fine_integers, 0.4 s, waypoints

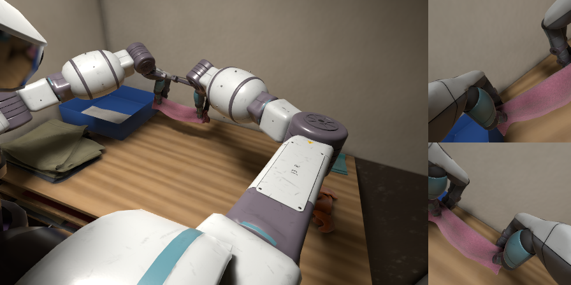R 895 96 160, 8 8 -99, 99 7 8, 6, tips 22 39 154, 30 65 155, 7 66 156. L 915 298 162, 7 10 -99, -100 3 -7, 7, tips 23 -37 154, 29 -64 155, 5 -64 155. Base. Camera 16 -247 683, 77 24 -58, 35 -93 9
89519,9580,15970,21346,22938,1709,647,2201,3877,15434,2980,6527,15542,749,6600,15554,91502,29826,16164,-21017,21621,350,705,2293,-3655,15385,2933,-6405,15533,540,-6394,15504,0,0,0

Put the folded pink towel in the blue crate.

94193,13179,16475,21976,22119,2155,0,2626,8022,13722,2823,3994,14331,712,5108,14821,97886,33443,16614,-20052,21997,238,0,2595,-7699,13783,2840,-3728,14277,682,-5076,14790,0,-8,-3
